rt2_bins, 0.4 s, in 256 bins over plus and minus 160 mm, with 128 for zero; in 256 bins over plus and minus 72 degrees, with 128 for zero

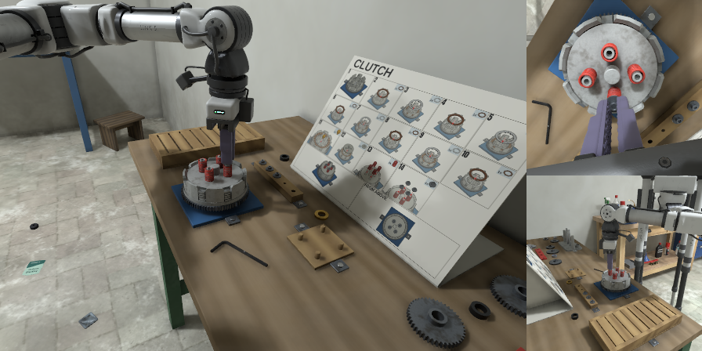R 578 -234 107, 0 0 -100, 98 18 0, 8. Base. Camera 71 -459 392, 83 25 -51, 31 -95 5

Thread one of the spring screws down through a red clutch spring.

0 128 128 128 128 128 128 201 128 128 128
